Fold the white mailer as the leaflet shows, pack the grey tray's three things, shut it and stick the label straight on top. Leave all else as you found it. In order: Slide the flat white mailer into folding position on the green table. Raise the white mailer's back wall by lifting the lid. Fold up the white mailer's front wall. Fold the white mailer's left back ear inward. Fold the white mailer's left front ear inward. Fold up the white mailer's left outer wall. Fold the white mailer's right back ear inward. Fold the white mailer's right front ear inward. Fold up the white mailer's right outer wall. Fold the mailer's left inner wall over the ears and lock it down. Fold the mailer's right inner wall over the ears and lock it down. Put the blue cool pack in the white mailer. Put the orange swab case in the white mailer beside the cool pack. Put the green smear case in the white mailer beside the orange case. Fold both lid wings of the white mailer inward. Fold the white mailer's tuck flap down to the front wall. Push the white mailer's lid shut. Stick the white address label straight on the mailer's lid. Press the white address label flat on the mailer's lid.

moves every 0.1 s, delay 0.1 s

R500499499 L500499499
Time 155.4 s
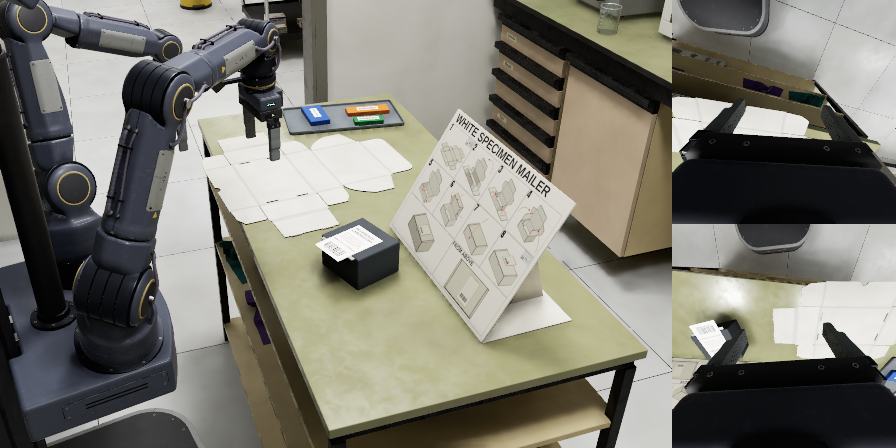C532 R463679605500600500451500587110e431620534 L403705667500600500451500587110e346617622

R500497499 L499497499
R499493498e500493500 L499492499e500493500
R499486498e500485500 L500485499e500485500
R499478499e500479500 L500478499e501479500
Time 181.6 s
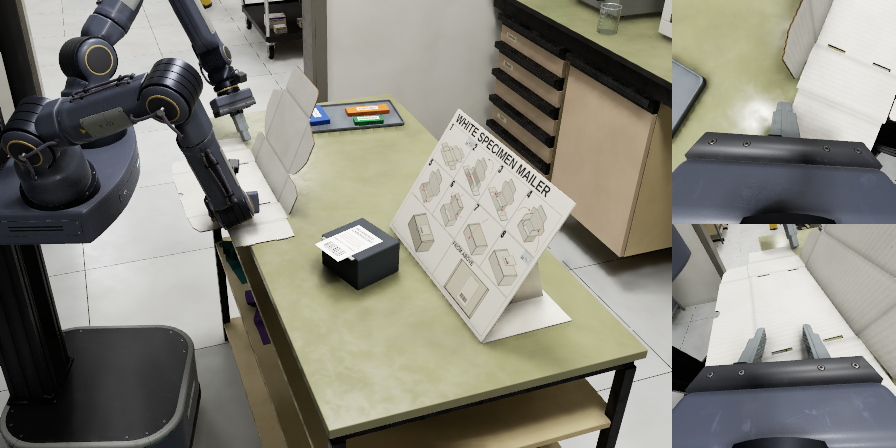C532 R441726637485545588598498517052e427625565 L440727718535584459419505442000e385605742

R503486499489484487500 L494483500507519493500
R506494499487480484500 L494489500508523492500
R507497498486478482500 L494491500509526491500
R507499498486477482500 L492492501510526490500
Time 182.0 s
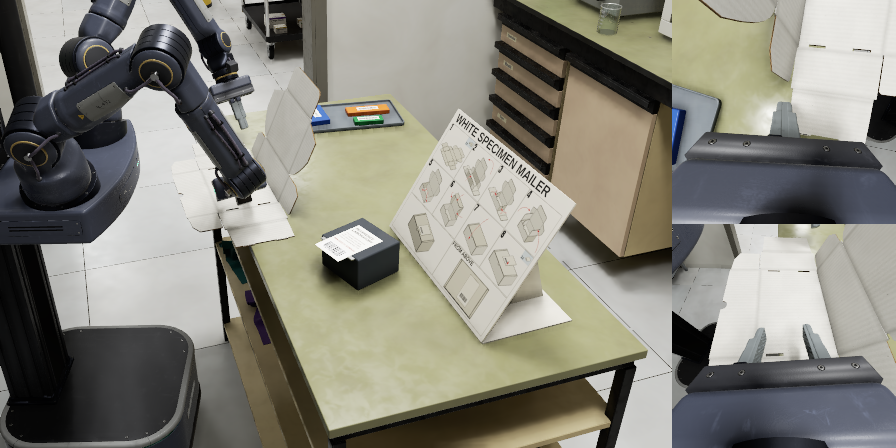C532 R443721637476562575589484542052e423615576 L438720718532585458407519468000e382601740

R507499497486477482500 L492492500510526490500
R508499497486478482500 L492493500509526491500
R508499497486478482500 L493493500509526491500
R509499497486478482500 L493493500509526490500
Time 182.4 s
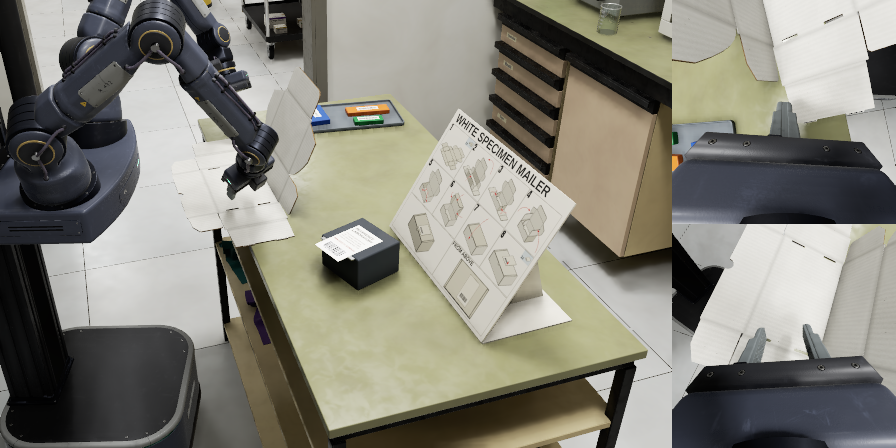C532 R446721636474582551565475572052e419608588 L435717719528587458406534509000e378599739

R509498497486478482503 L492493500509526490500
R510497497486477481500 L492492500509526490500
R510497497485477481500 L492492501510526491500
R511497497485478482500 L493492500510526491500
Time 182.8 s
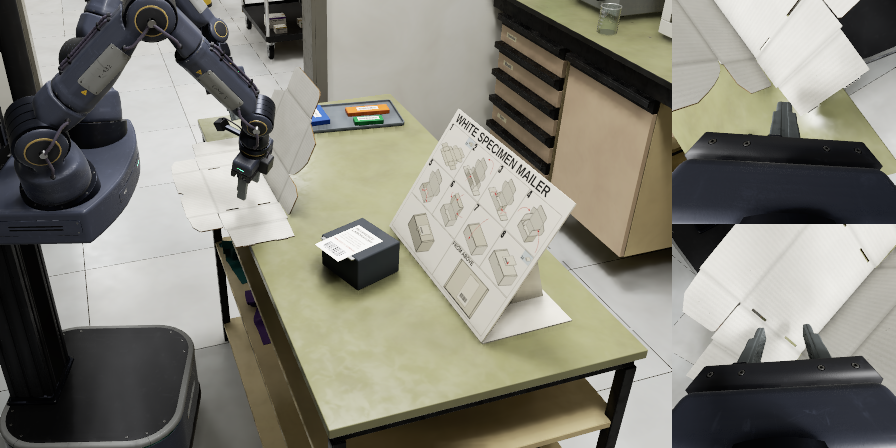C532 R451720635486596526530479593055e413602600 L433714719525588460423543548000e374597738

R511496497487480484500 L494493500509524491500
R507497498492487489500 L496495500505516494500
R501499499497495496500 L498498500
R499500499
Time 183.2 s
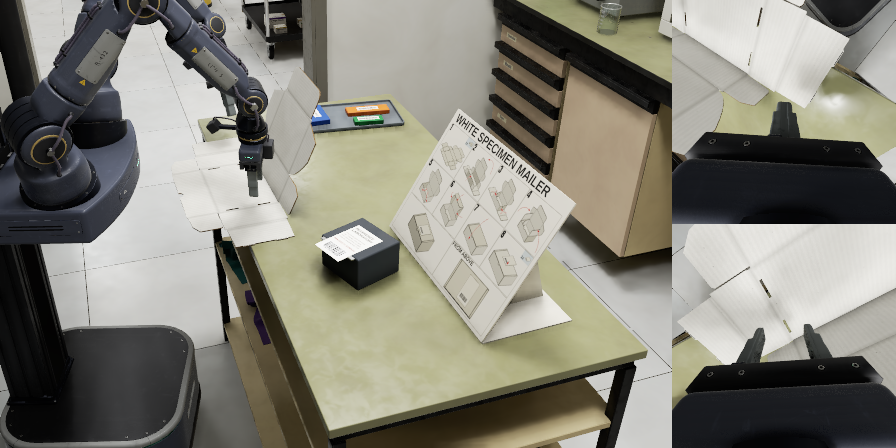C532 R454719634500600509505491599055e408600608 L431712720523590463445544571000e372595737

R499500499500500500500
hold
hold
R498499498
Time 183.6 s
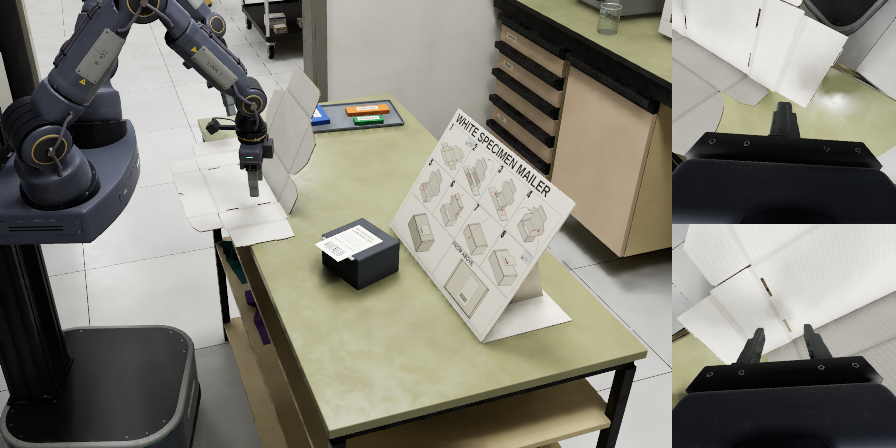C532 R454719634500600509504491600055e408600608 L431712719523590462444544571000e372595737

L499500498
R498499498
hold
hold
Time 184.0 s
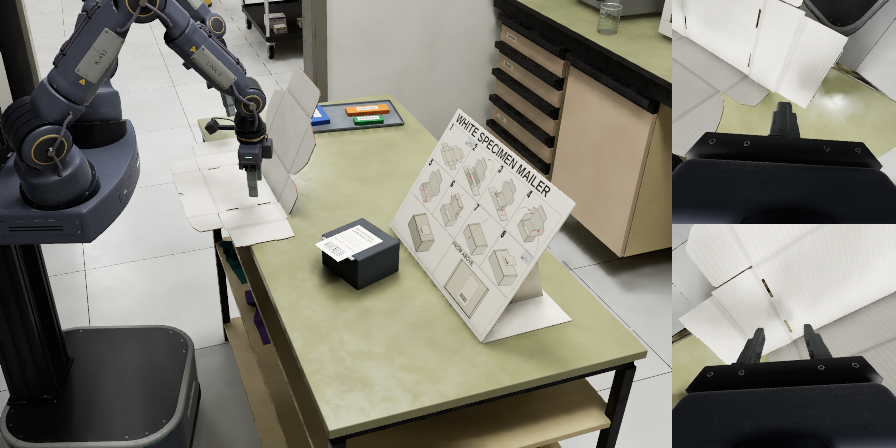C532 R454719634500600509504491599055e408600608 L431712719523590462444544571000e372596737

hold
B496498504
B486494518
L497498499 B472488536
B460483551
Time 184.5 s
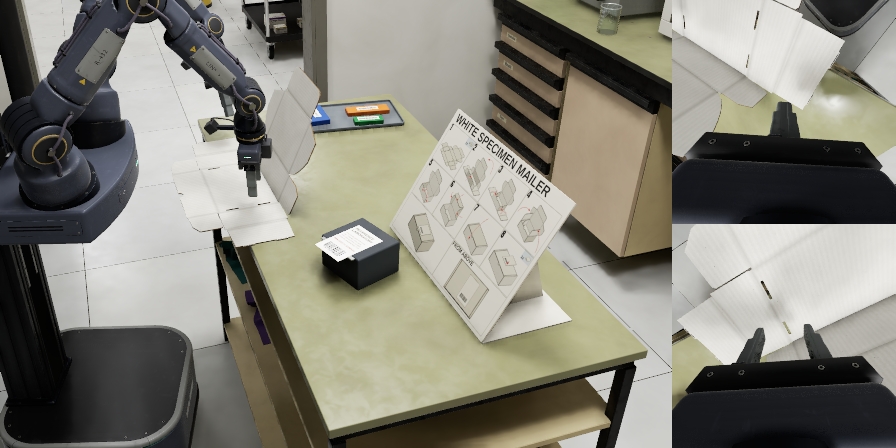C532 R451719636500600509501491600055e404600609 L425713721524590463442544569000e361595736

B452479561
B450477563
B455479559
B464483548
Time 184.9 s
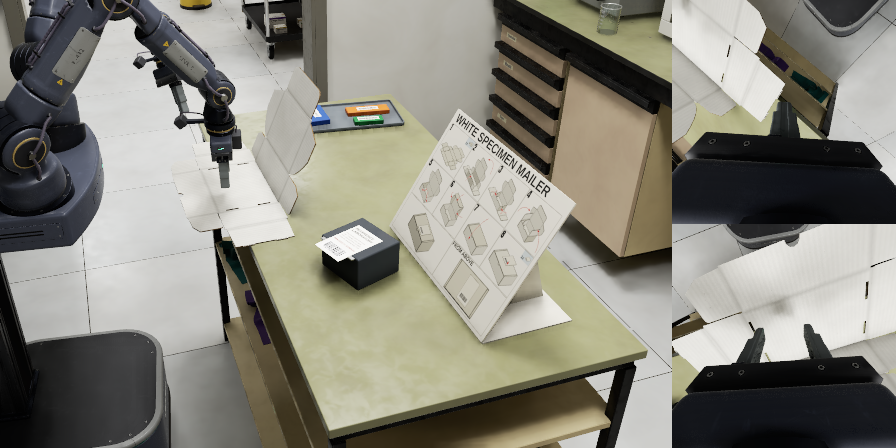C532 R430719645499600509484491598055e389600611 L389712724530590468431544558000e324595728

B478490529
B491496512
hold
hold
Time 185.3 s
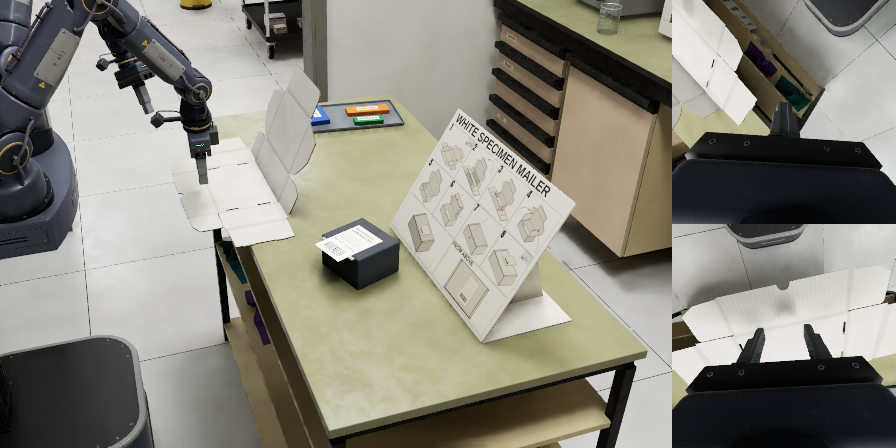C532 R421719648498600509477491597055e385600611 L375712724533590470427544552000e314596725

hold
hold
hold
hold
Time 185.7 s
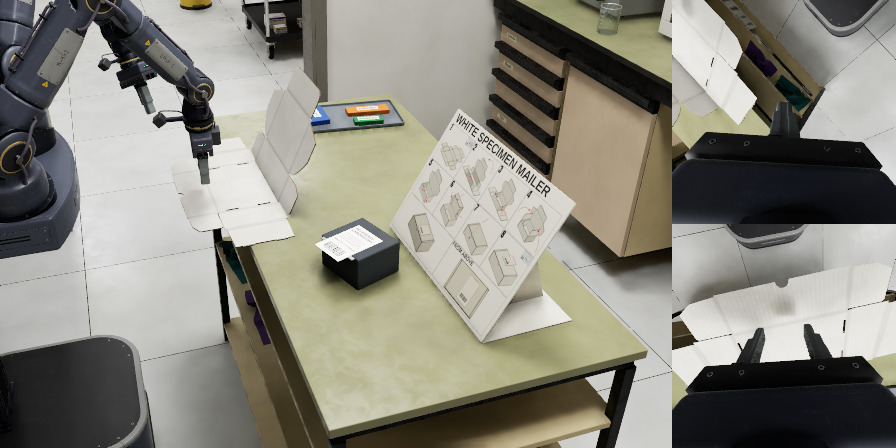C532 R422719648498600509477491597055e385600611 L376712724532590470427544552000e314595725

hold
R521497497498497499500 L500497497505510494500
R543495496496495499500 L501495495510520489500
R551496495495494499500 L502495494512525487500
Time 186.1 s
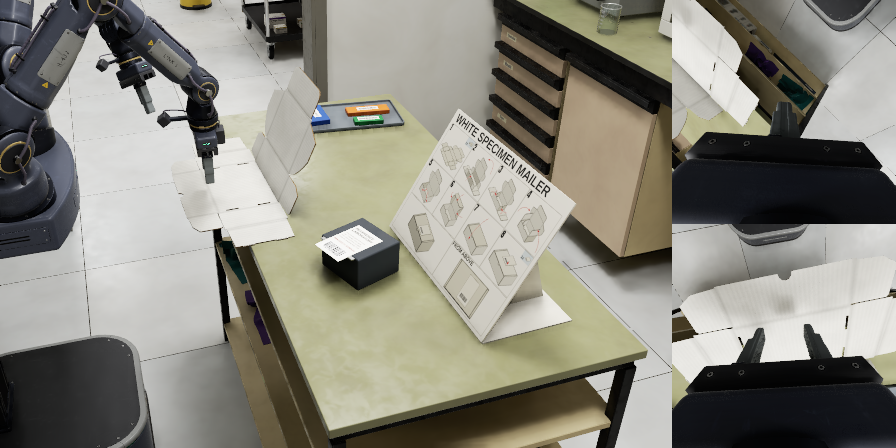C532 R430718648498600506473494596055e388603611 L376711723535589471438545565000e312595725

R546500495495495498500 L503495493512525486500
R534507496497496498500 L502495493512525486500
R523514497498497499500 L502494494512525486500
R513522498 L502494493512525486500
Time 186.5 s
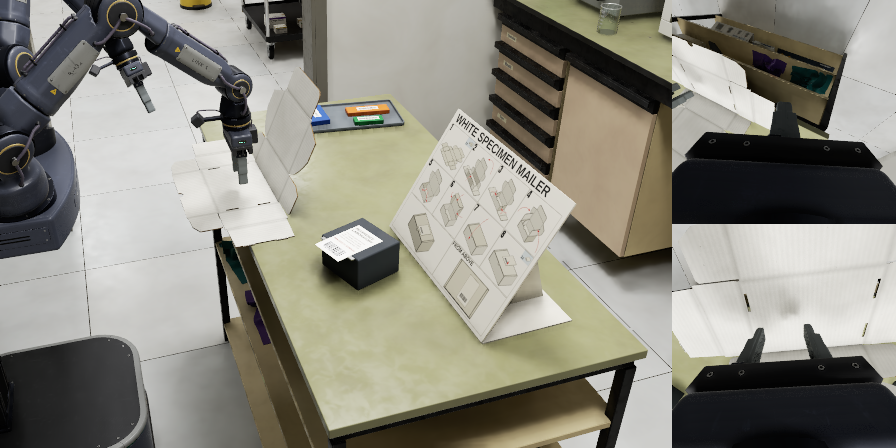C532 R446721647499600500467499594055e396612614 L377709721543586473476540589000e307596726

R504526499 L502495493512524486500
R500524499 L501495493512525486500
R499518499 L501494493512525487500
R499514499 L502494493512525487500
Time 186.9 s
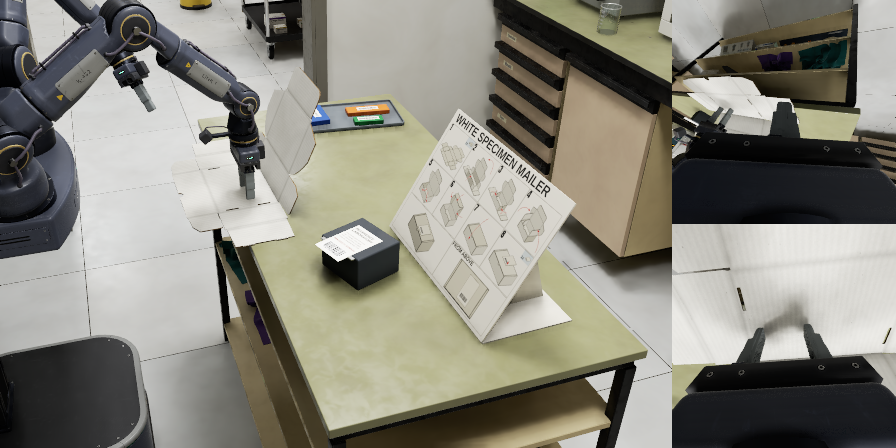C532 R447731646500600500467500594055e399618616 L378708719549582471516525596000e301598728

R499512499 L503495491511525486500
R499512499 L503500488510523487500
L505505484509519489500
L508515476506513492500
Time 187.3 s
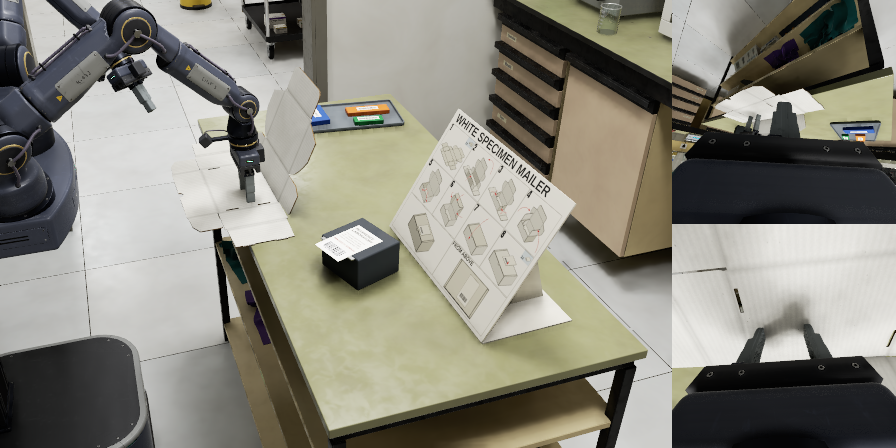C532 R447731646500600500467500594055e400618616 L380707714553577466549505587000e297603734

L511525467502508494500
L513532460500504496500
L513535458499501497500
L513536457498500498500
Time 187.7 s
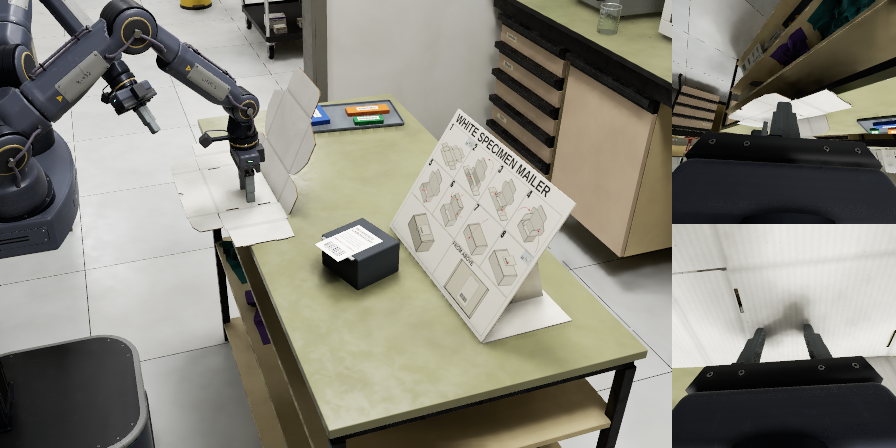C532 R447731646500600500467500594055e400618616 L385720699556574463556500583000e306619746

L513536457498500498500
L513536457499501498500
L513536457499501498500
L513537457499501498500
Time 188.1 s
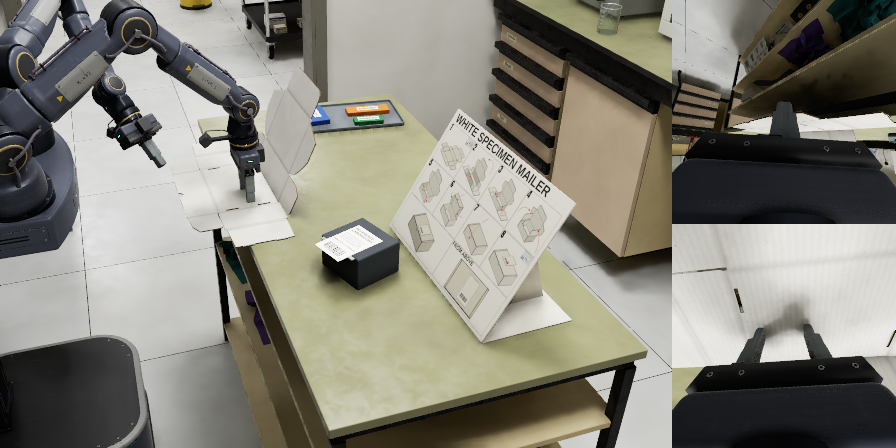C532 R447731647500600500467500594055e400618616 L390736681558571460557500582000e325643754

L513537457499501497500e536570500
L513537457498501497500e531571493
L513537458498500498500e530565486
L513537457499500498500e528563480
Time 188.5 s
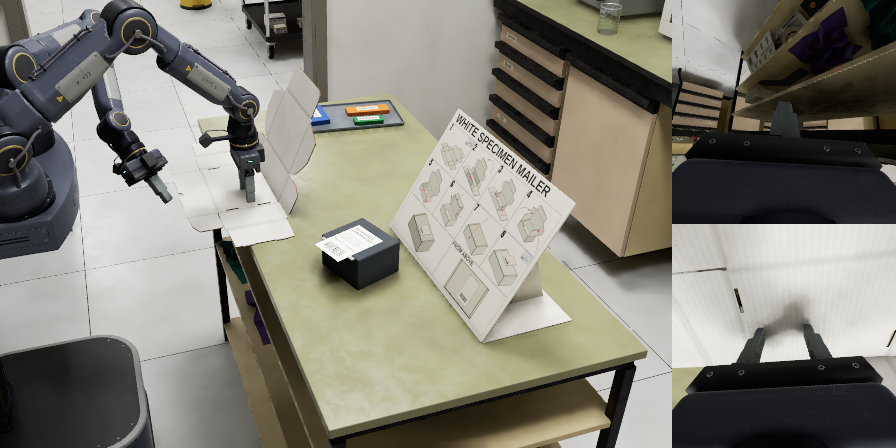C532 R447731647500600500467500594055e400618616 L396752663560568458558500582000e339672752

L512534459499501498500e522557477
L507522474e512535484
L502507491e504511494
hold
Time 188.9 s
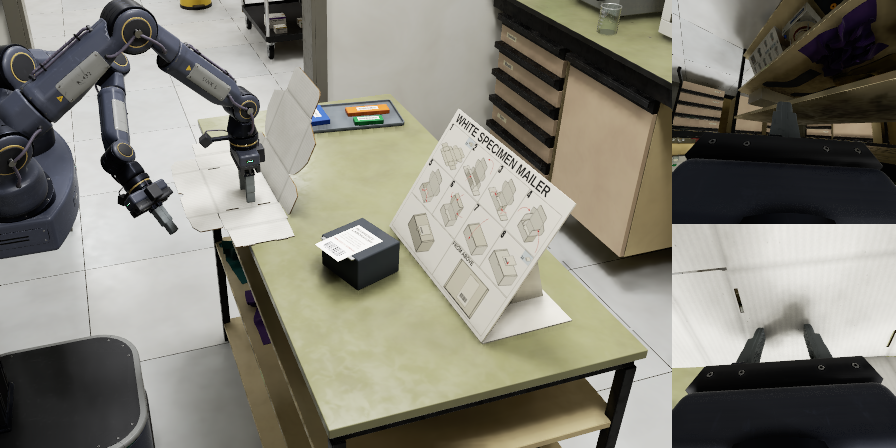C532 R447731647500600500467500594055e400618616 L399761652561566457558500581000e345688745

hold
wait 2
L501500500
L502500501
hold
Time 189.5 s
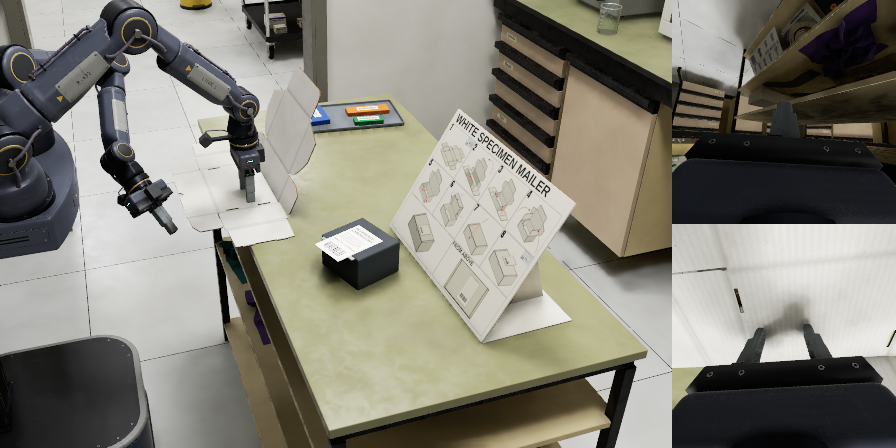C532 R447731647500600500467500594055e400618616 L399761652561566456558500581000e345687745

hold
hold
L509497503
L518494506
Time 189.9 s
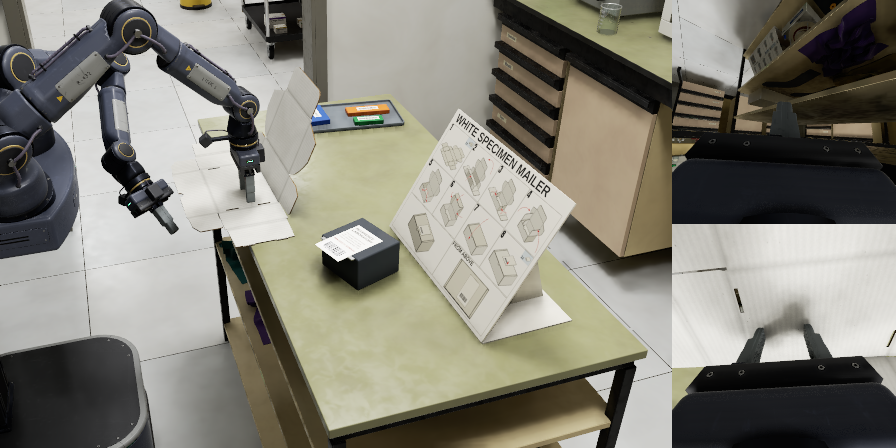C532 R447731647500600500467500594055e400618616 L400761653561566456558500581000e346686745

L517489506
L510484503
L501478500
L497473498
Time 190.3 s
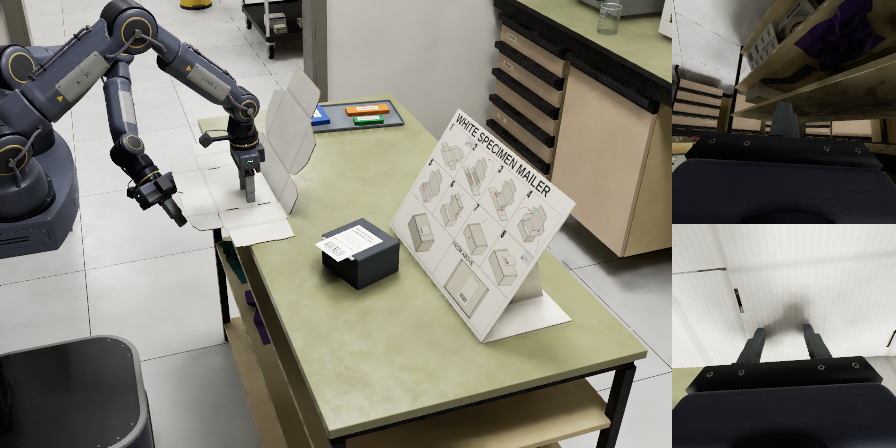C532 R447731647500600500467500594055e400618616 L405754655561566457558500581000e350678746

R499512499 L496470498
L498467498e503470503
L501466499e504467500
Re504507502 L504466500e505461498
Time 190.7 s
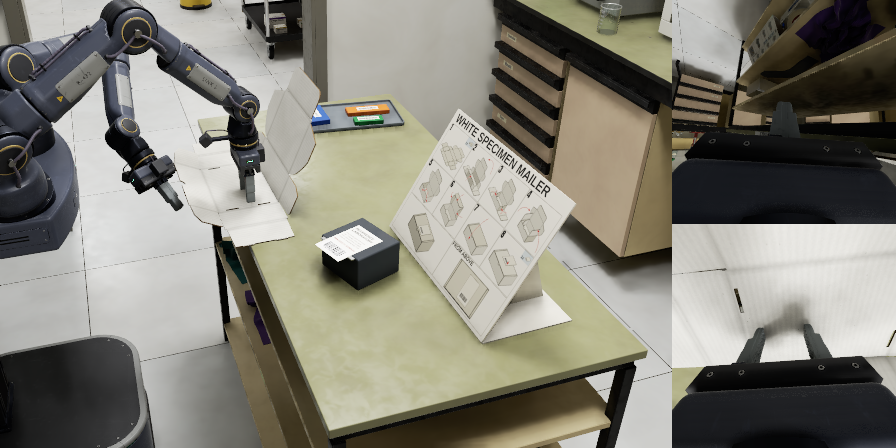C532 R447731647500600500467500594055e400618616 L404742654561566456558501582000e350667747

L507467502e506456496
L508466502
L510467503
L513470504
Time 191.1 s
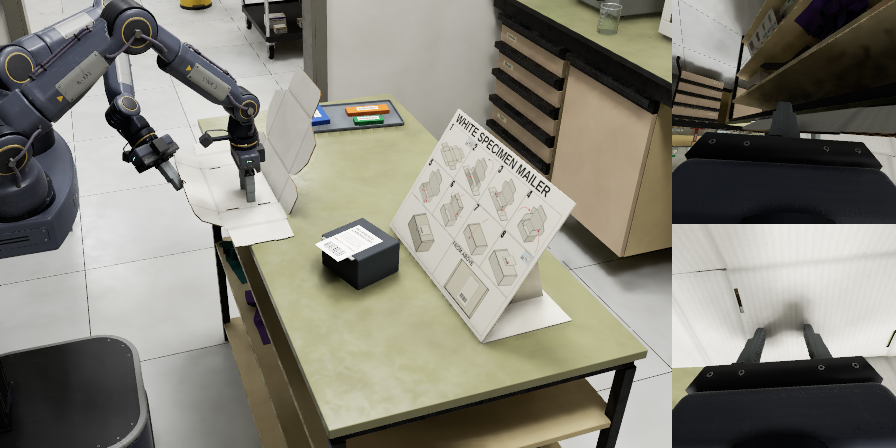C532 R447731647500600500467500594055e400618616 L407728655561566456558500581000e352649745

L517473505
L521477507
L525482508
L528487509500500499500
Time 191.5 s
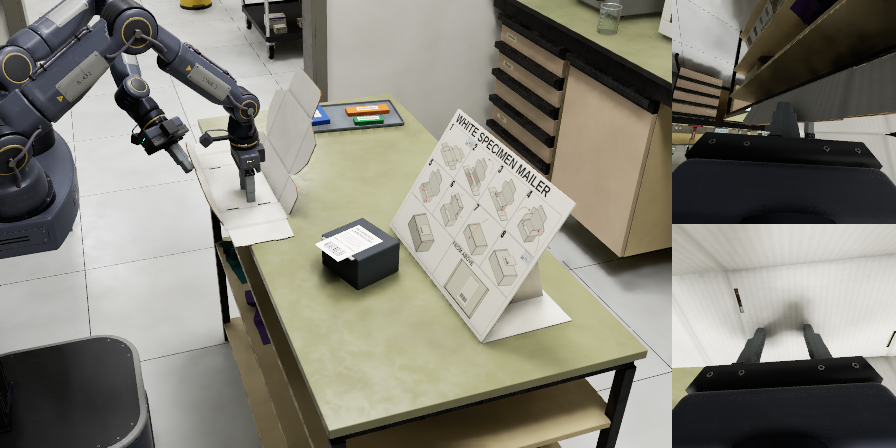C532 R447731647500600500467500595055e400618616 L415718658560567456558500581000e352633740

L529495510
L530501511
L528508511
L525511510
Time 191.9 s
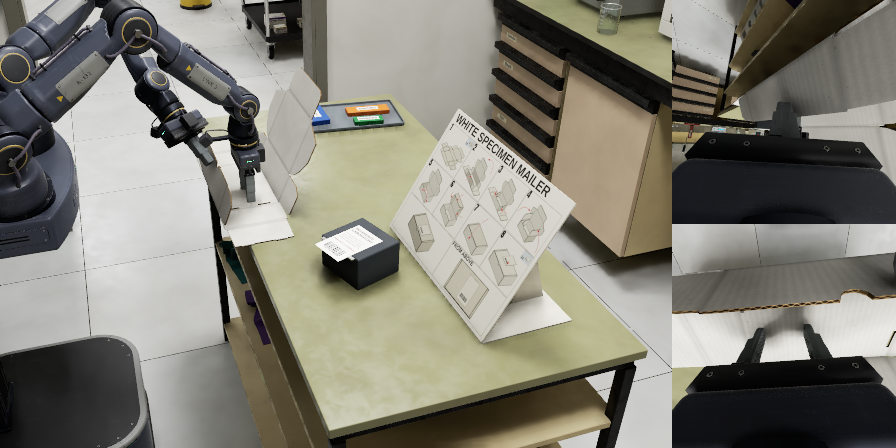C532 R448731647500600500468500595055e400618616 L427718662561566456559500581000e355630736

L516509508
L507505506
L502503506
L501503507
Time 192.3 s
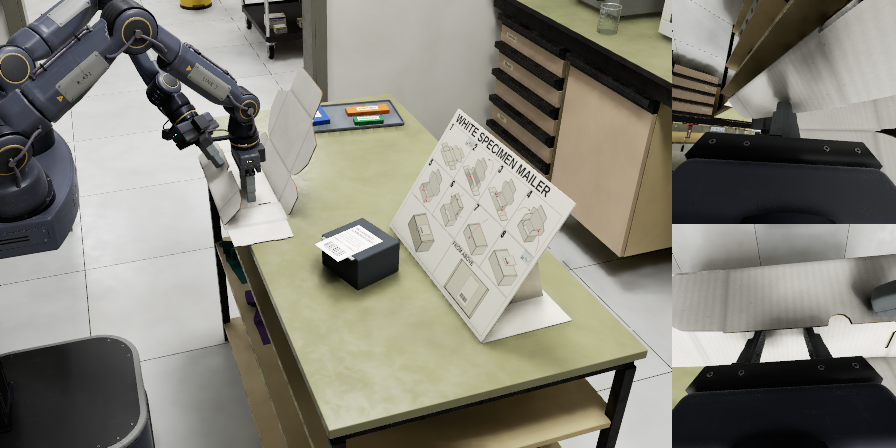C532 R448731647500600500468500595055e400619616 L430720663560566455559501581000e356632736

L500503508
L500503509
L500504509
L500504508
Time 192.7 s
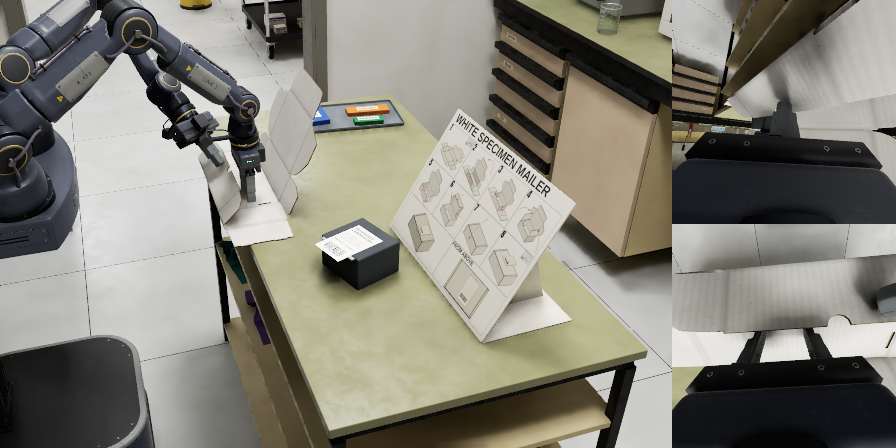C532 R448731647500600500468500595055e400619617 L430720665561565455559500580000e355632737

L500504507
hold
hold
hold
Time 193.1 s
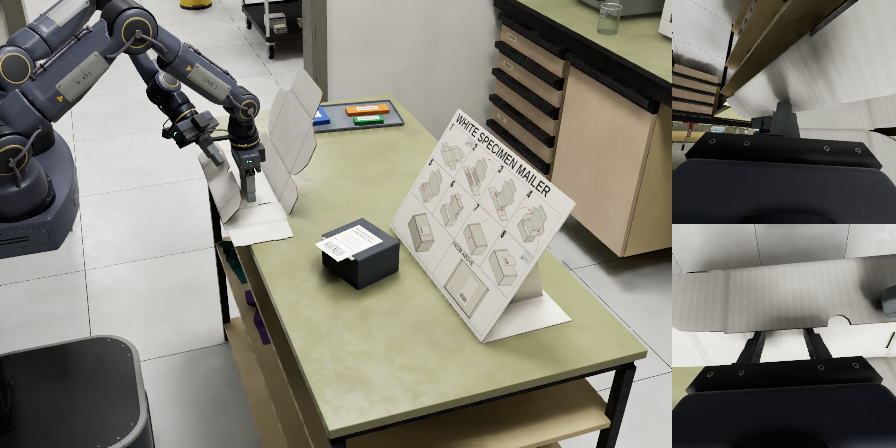C532 R448731647500600500468500595055e400619617 L430720665561565455559500581000e354632738

L492499497e497501503
L483494491
L476493486
L475495485
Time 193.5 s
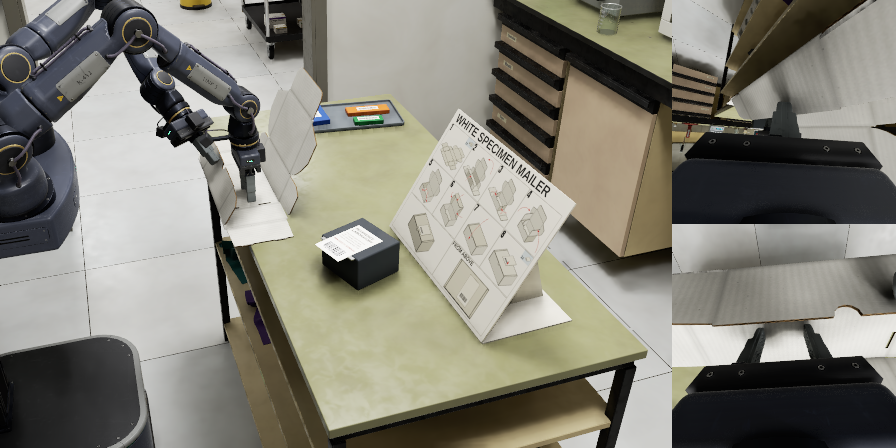C532 R448731647500600500468500595055e400618617 L424717663561566456558500581000e352631739

L474499486
L474503489
L475506492499499501500
L476508496497498503500
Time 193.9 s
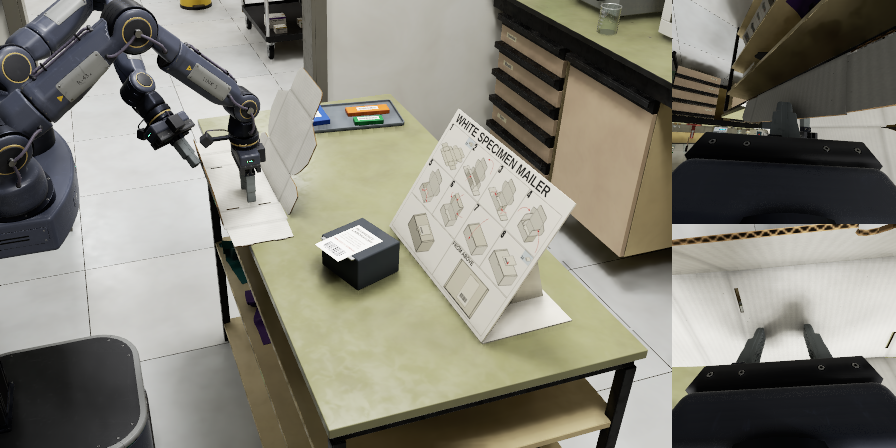C532 R448731647500600500468500595055e400619616 L414718658561566457558500582000e351634741

L477506504494495507500
L479502514491492510500e477497511
L482497524488489514500e469482508
L483494530485487518500e466468502
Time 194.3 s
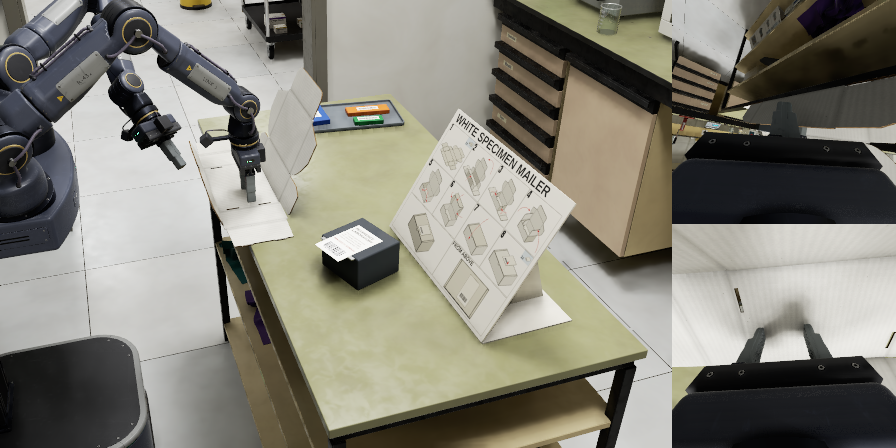C532 R448731647500600500468500595055e400619616 L405719664557569454547518586000e342633746

L485492533484485520500
L485491534483484520500
L486490533483484520500
L486489534483485520500
